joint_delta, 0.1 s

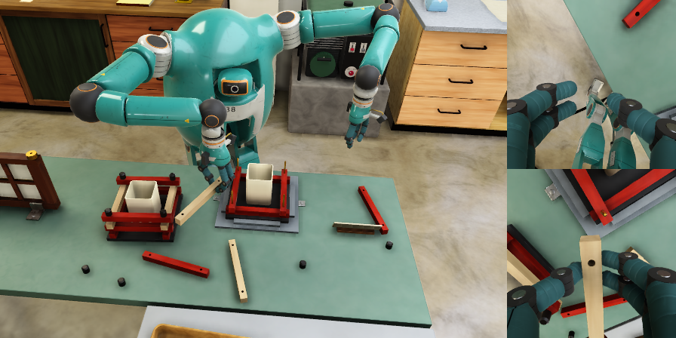R joints 84 67 -70 114 93 -87 36, 409 -201 167, -1 0 -100, 87 49 -1, 12, tips 0 -14 145, 12 15 146, -12 15 146. L joints 89 81 -85 116 -83 78 -11, 391 296 148, -4 3 -100, 45 -89 -5, 30, tips 0 24 146, 12 -22 146, -12 -23 147. Torso joints 485. Base. Camera 1203 -495 945, -67 35 -65, 45 89 1

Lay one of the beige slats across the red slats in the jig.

R515449497502494493645488t500522489i500481492m500481492 L500500500500500500500499t500500500i500500500m500500500 B500500500
